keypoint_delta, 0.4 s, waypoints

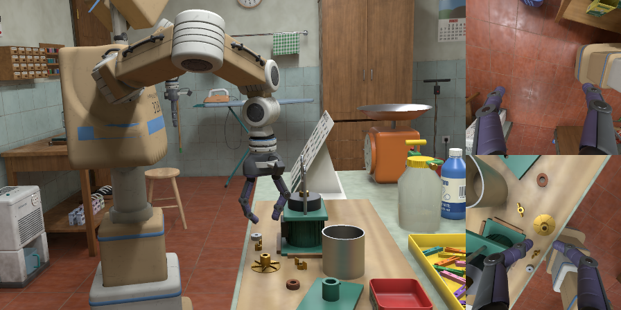R 55 337 999, -1 100 0, -94 -1 -34, 32, tips 0 -25 146, 0 23 146. L -270 239 2062, 0 100 0, 15 0 -99, 126, tips 0 75 146, 0 -74 147. Base. Camera 470, -1 19 98, 100 5 0

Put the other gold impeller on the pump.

R495560496506500501498500499t500499501i500502501 L500500500500501500500500500 B500501500
